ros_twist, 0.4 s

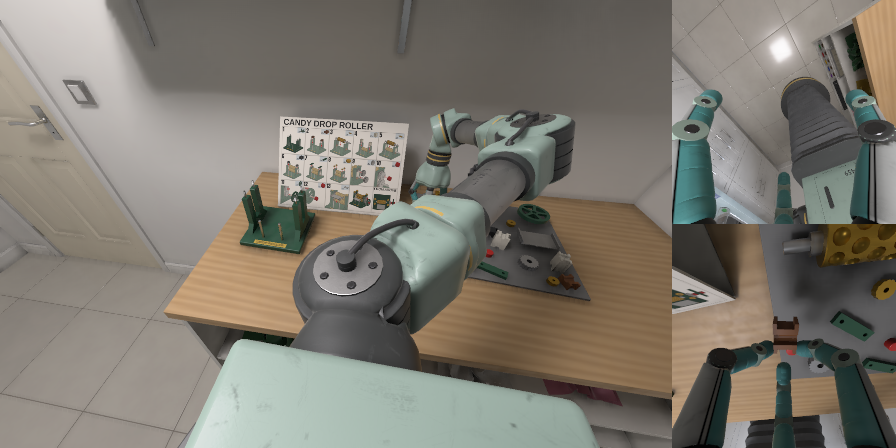R -115 -729 90, 2 13 -99, -76 64 7, 24, tips 0 -20 146, 19 12 146, -15 8 145. L 452 12 433, 0 0 -100, 0 -100 0, 142, tips 0 82 147, 71 -41 147, -71 -41 147. Base. Head -80 42. Camera 37 -86 583, 13 -73 -67, -98 -18 0

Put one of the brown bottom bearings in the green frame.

right_twist: {linear: {x: 0.000, y: 0.000, z: 0.003}, angular: {x: 0.00, y: 0.00, z: 0.00}}
right_gripper: {position: 0.009}
right_thumb: {thumb_x: 0.000, thumb_y: 0.000, thumb_z: 0.000}
right_index: {index_x: 0.002, index_y: -0.004, index_z: -0.001}
right_middle: {middle_x: 0.000, middle_y: 0.000, middle_z: 0.000}
left_twist: {linear: {x: 0.000, y: 0.000, z: 0.000}, angular: {x: 0.00, y: 0.00, z: 0.00}}
left_gripper: {position: 0.142}
left_thumb: {thumb_x: 0.000, thumb_y: 0.000, thumb_z: 0.000}
left_index: {index_x: 0.000, index_y: 0.000, index_z: 0.000}
left_middle: {middle_x: 0.000, middle_y: 0.000, middle_z: 0.000}
cmd_vel: {linear: {x: 0.000, y: 0.000}, angular: {z: 0.000}}
head: {pan: 0.00, tilt: 0.00}
